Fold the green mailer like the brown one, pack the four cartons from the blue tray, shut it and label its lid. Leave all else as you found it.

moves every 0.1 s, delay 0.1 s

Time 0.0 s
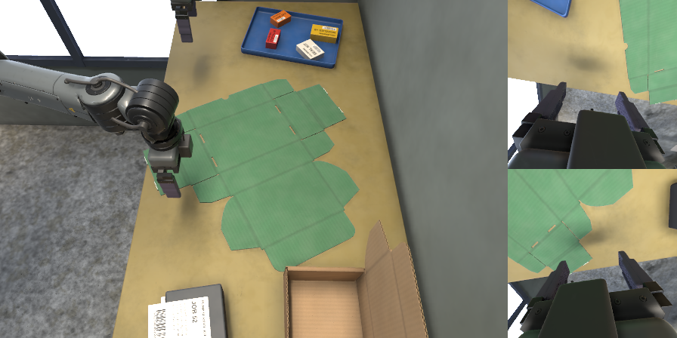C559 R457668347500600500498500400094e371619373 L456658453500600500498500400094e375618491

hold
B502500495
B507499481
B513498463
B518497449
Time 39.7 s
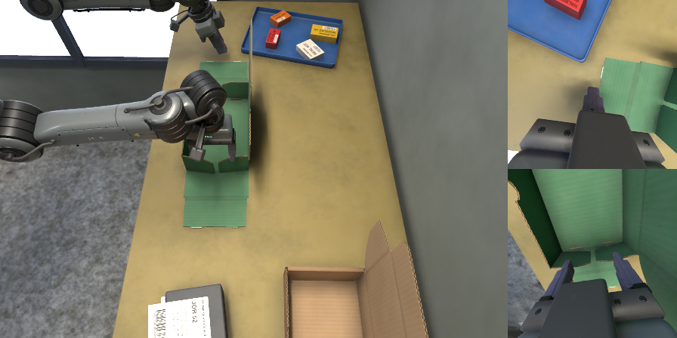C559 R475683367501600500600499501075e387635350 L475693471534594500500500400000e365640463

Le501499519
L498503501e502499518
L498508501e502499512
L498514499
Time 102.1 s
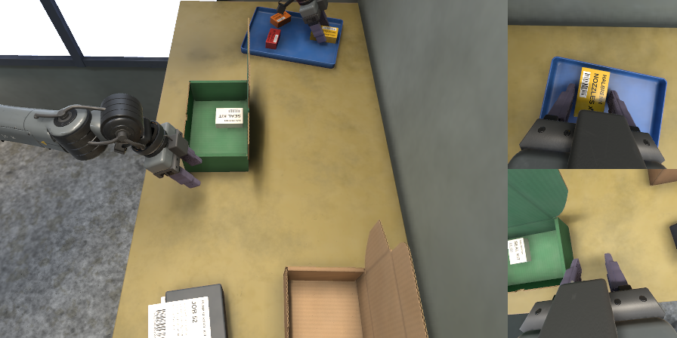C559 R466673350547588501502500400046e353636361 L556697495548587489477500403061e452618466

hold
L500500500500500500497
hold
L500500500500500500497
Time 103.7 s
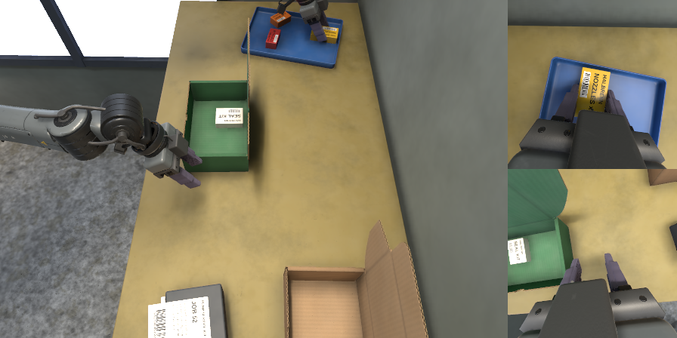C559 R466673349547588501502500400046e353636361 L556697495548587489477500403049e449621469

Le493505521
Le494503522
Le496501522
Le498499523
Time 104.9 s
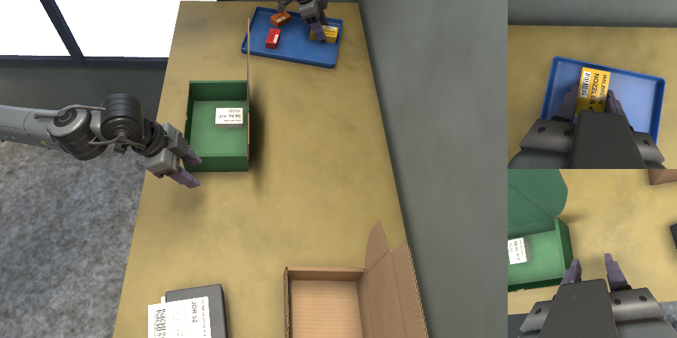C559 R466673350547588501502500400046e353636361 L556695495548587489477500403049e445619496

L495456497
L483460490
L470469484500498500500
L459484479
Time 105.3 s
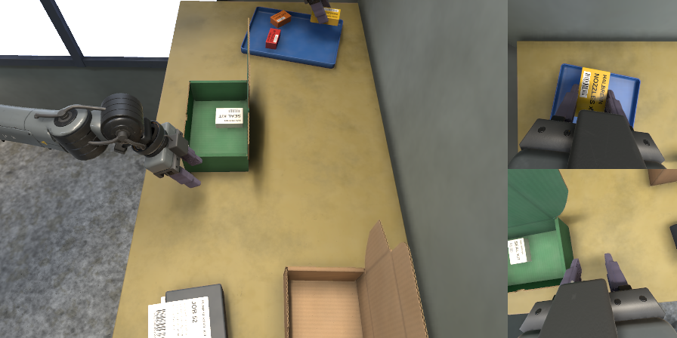C559 R466673350547588501502500400046e353636361 L551675492549587490478501403049e436625497

L454495477499498500500
L452499476499498500500
L452499475500497500500
L452500475
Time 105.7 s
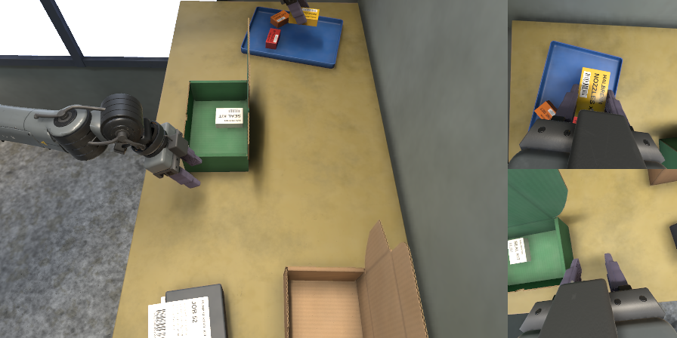C559 R466673350547588501502500400046e353636361 L533672483549587491481500402049e422633492

L452500475500498500500
L452500475500498500500
L452500475499498500500
L452500475499498500500
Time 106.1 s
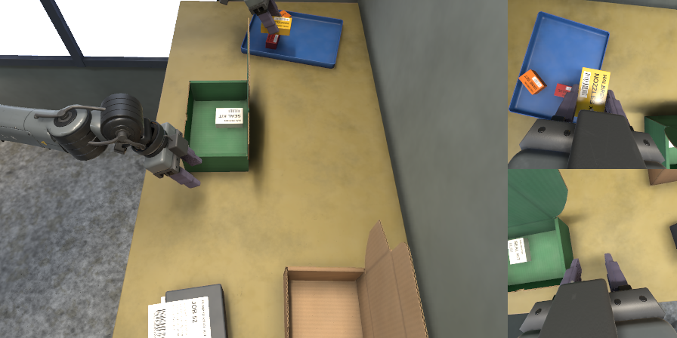C559 R466673350547588501502500400046e353636361 L512672473549587493484501401049e402638489

L452499476500498500500
L453499476500498500500
L455499475500498500500e480476558
L460499474500498500500
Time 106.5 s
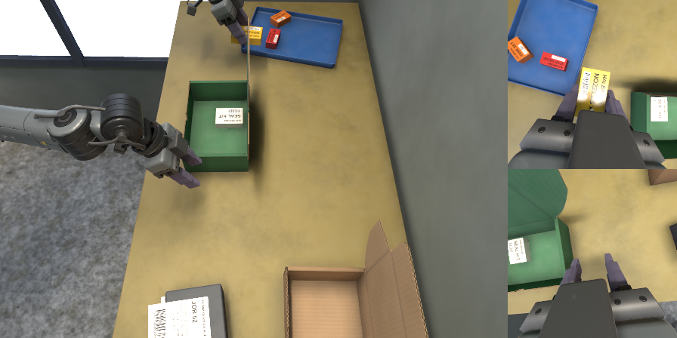C559 R466673349547588501502500400046e353636361 L491672462550587494488501401049e383635497

L465499474500498500500
L469499469
L471500464499499500500
L476500462499498500500
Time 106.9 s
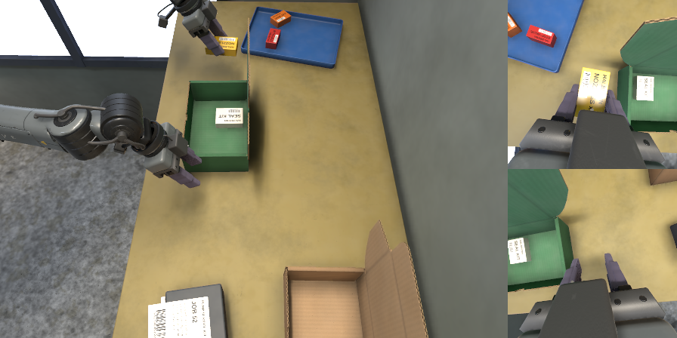C559 R466673350547588501502500400046e353636361 L474672449550587496490501400049e395621525

L482500459500498500500
L488500454500498500500e550508467
L496499448500498500500e527523455
L502499444499498500500
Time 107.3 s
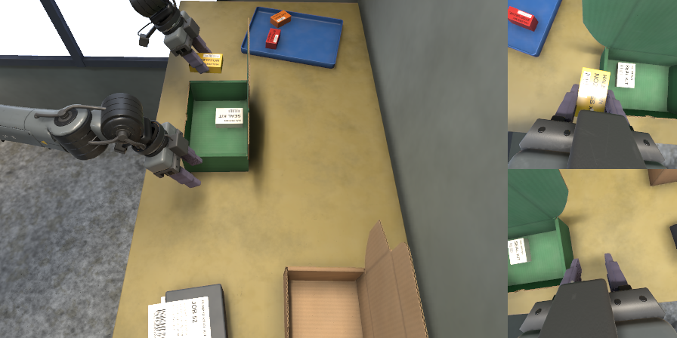C559 R466673350547588501502500400046e353636361 L466672432550587498494501400049e427614523

L507499442
L510499444500498500500
L511499446500498500500
L510500448499498500500
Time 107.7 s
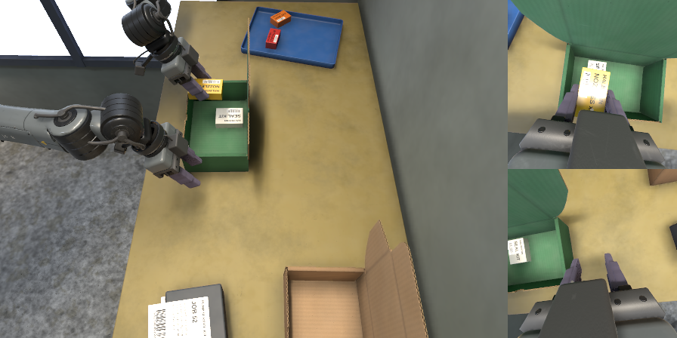C559 R466673350547588501502500400046e353636361 L468672409550587499497501400049e434625499

L509509454500498500500
L508520463500498500500
L505531478
L501538493
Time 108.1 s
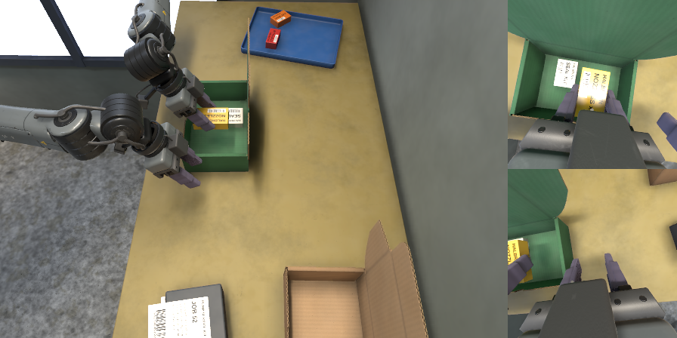C559 R466673349547588500502500400046e353636361 L472677388550587501501501400049e437628478

L500536501
L500530501
L500523500
L499518500
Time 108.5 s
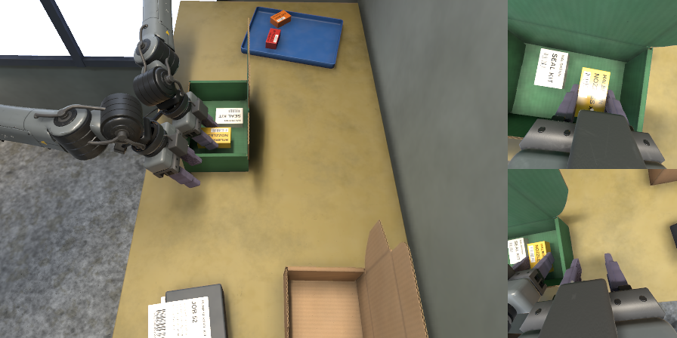C559 R466673350547588501502500400046e353636361 L473692386550587501501501400049e438628475

L499510501
hold
hold
hold
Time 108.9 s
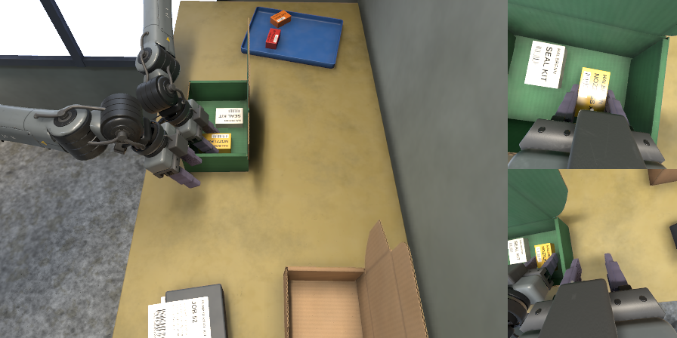C559 R466673350547588501502500400046e353636361 L472697387550587501501500400049e438628474

L500500500500500500532
hold
hold
hold
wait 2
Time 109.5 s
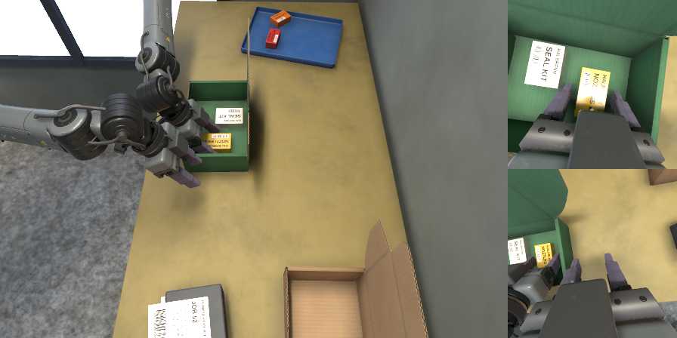C559 R466673350547588501502500400046e353636361 L473697386550587501501500400080e438629474

L500498500
L500488500
L500475500
L501462500
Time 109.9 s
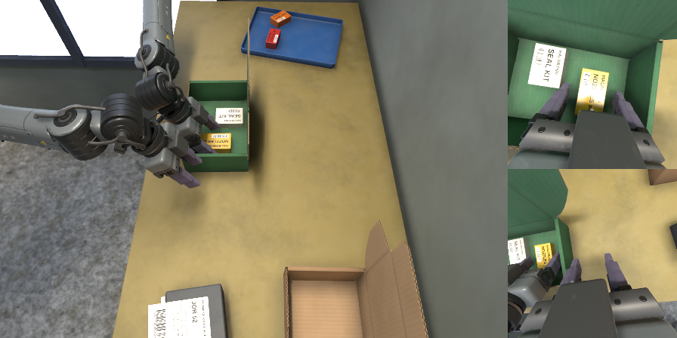C559 R466673350547588501502500400046e353636361 L472693386550587501501500400081e438628474

L501456503
L500460515500501501500
L500470530501503503500
L500485544501503503500
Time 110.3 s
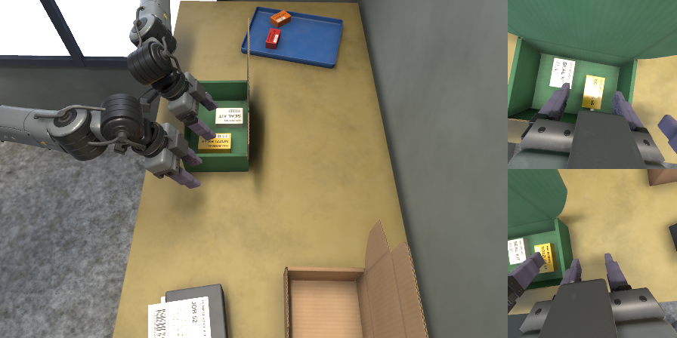C559 R466673349547588501502500400046e353636361 L473676391549587500499500400081e437629479

L499496551501503503500
L499500553501503503500
L500500552501502503500
L501500551500502503500
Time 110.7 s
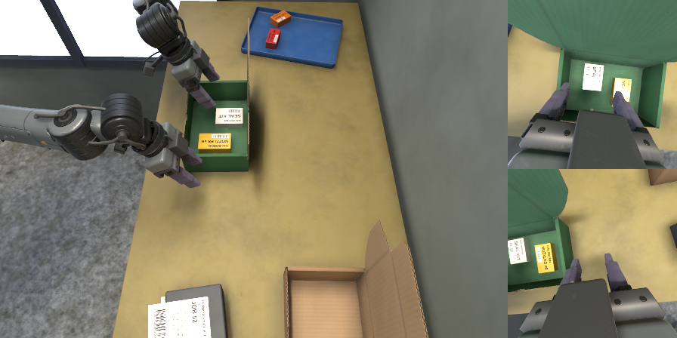C559 R466673350547588501502500400046e353636361 L472673412544590498494501400081e425630498

L504501551500503503500
L507501551501503503500
L512501550501503503500
L517501549501502503500
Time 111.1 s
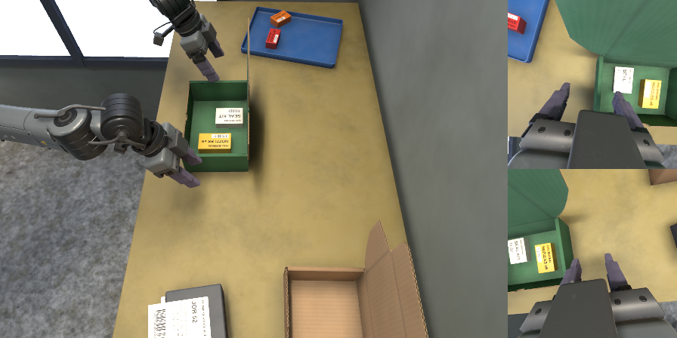C559 R466673350547588501502500400046e353636361 L474673435539592497490501401081e399632507

L521502548501502503500
L525503546501502503500
L528503544501502503500
L532503541501503503500
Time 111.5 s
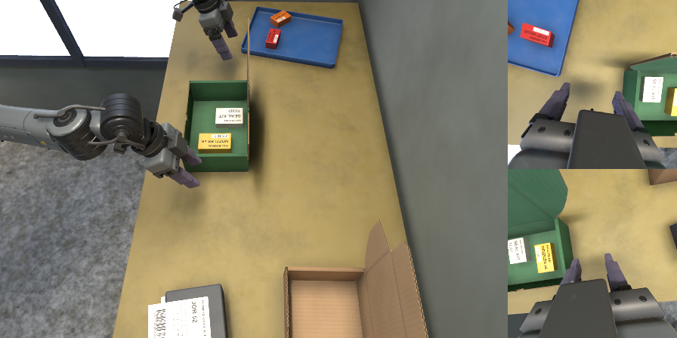C559 R466673349547588501502500400046e353636361 L483675456534594496486501401081e378637482

L535504538500503503500
L536503535500503503500
L538503535501503503500
L539503535501502503500
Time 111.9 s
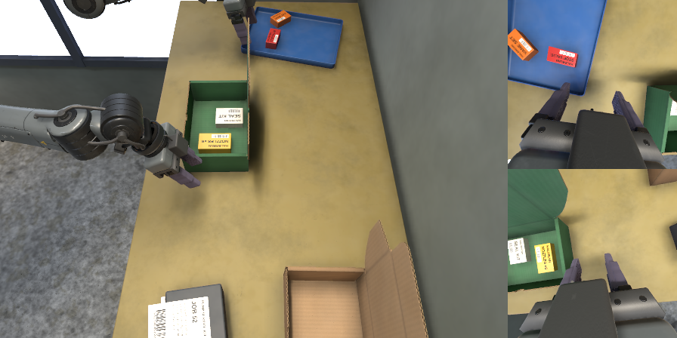C559 R466673349547588501502500400046e353636361 L497677474529596495481501402081e392639462

L537502535500502503500
L530502529500503503500
L523502521501503503500
L512501511
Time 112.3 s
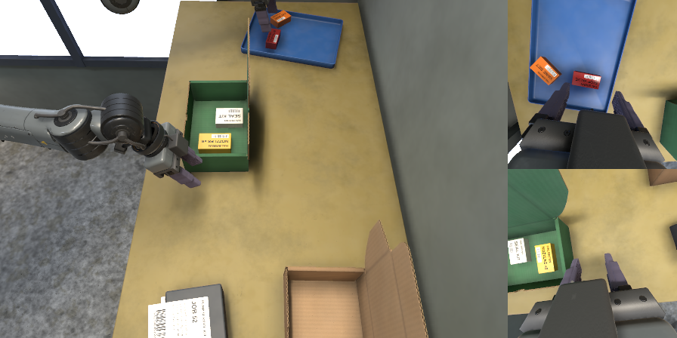C559 R466673350547588501502500400046e353636361 L512678488524597494477500403081e412638464

L504500503
hold
hold
L500513500
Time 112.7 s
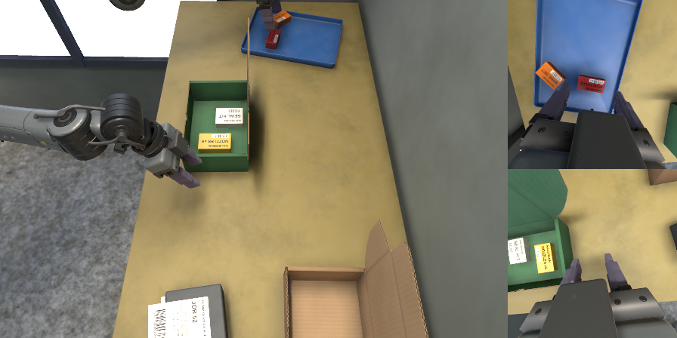C559 R466673349547588501502500400046e353636361 L514679489523597495476500403081e416637467

L500527500
L500533500500499500500
L500532500e496501515
L501528499
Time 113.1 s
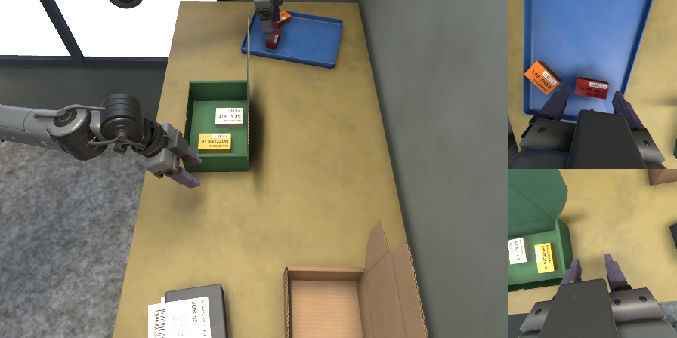C559 R466673350547588501502500400046e353636361 L514690489523597495477500403081e415637470

L500522500
L500513499
hold
hold
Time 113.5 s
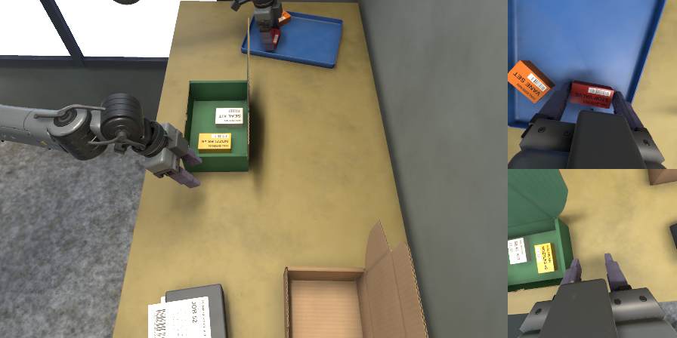C559 R466673350547588501502500400046e353636361 L514698489523597495477500403081e414638475

hold
L500500500500500500497
hold
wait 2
L500499500500500500497
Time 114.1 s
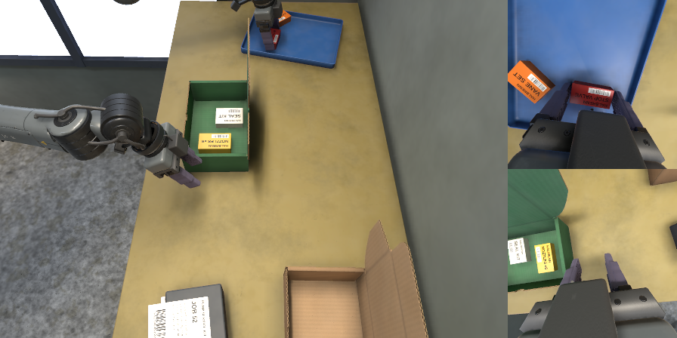C559 R466673350547588501502500400046e353636361 L514698489523597495477500403078e414638475

hold
L500500500500500500497
hold
L500500500500500500497
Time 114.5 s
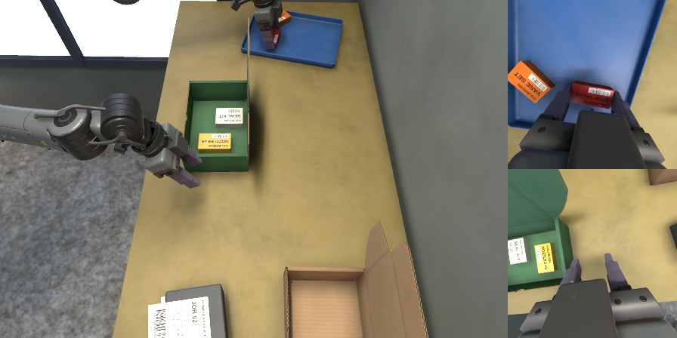C559 R466673350547588501502500400046e353636361 L514698489523597495477500403072e414638475

hold
L500500500500500500497
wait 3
L500498500
L500487500
L500473500
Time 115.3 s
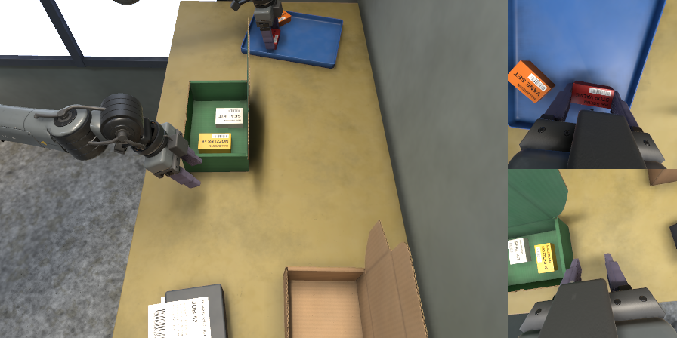C559 R466673350547588501502500400046e353636361 L514697489523597495477500403069e414638474

L499462499
L496456495
L486460486500498500500
L475469477500497500500
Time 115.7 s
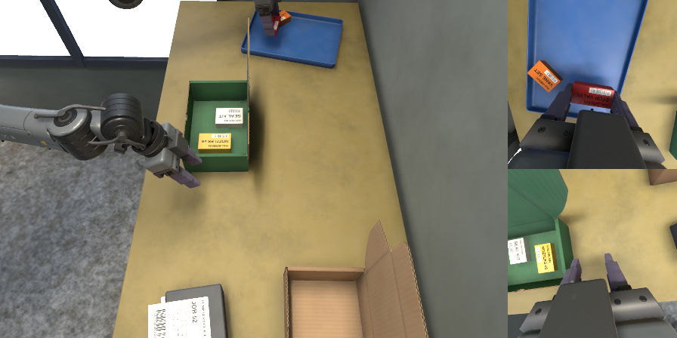C559 R466673350547588501502500400046e353636361 L513682488523597495477501403069e415637468

L465483469500496501500
L461494465500496501500
L460499463500496500500
L460499463500496500500
